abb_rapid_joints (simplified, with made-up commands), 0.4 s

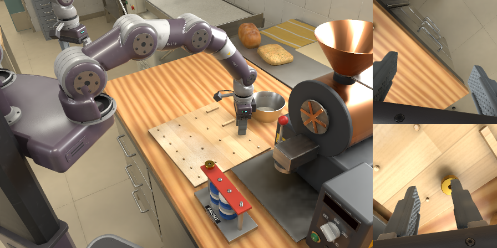R joints 33 72 18 53 0 38 29, 476 -464 61, -2 1 -100, 89 46 -1, 42. L joints -18 8 16 125 0 31 18, 336 100 315, 0 0 -100, 0 100 0, 94. Torso joints 928. Base. Camera -425 -744 847, 68 38 -63, 44 -89 -7
T_ROB_R: MoveAbsJ [33.4,72.1,17.7,53.3,-0.2,37.8,29.5], v10, fine, tool0;
T_ROB_R: g_MoveTo 42.1;
T_ROB_L: MoveAbsJ [-17.8,8.3,15.5,125.4,0.0,30.7,17.8], v10, fine, tool0;
T_ROB_L: g_MoveTo 94.0;
Set_torso [928.1];
Set_base [0.0,0.0,0.0];

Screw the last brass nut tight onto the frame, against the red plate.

T_ROB_R: MoveAbsJ [32.2,78.6,13.7,46.4,0.1,41.8,21.1], v80, fine, tool0;
T_ROB_L: MoveAbsJ [-17.8,8.3,15.5,125.5,0.0,30.7,17.8], v10, fine, tool0;
